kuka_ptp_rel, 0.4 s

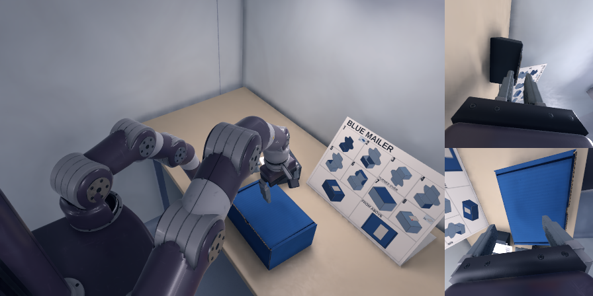R joints -30 61 -5 73 -9 42 -54, 562 69 206, 20 -1 -98, -98 1 -20, 94. L joints 24 87 36 35 -42 -74 -76, 644 295 76, 96 -27 0, 0 0 100, 24. Torso joints 855. Base. Camera 77 -409 951, 38 65 -66, 85 -53 -3

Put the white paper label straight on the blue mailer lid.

L: PTP_REL {A1 -0.82, A2 1.89, A3 -2.08, A4 -1.62, A5 0.46, A6 1.57, A7 1.01}
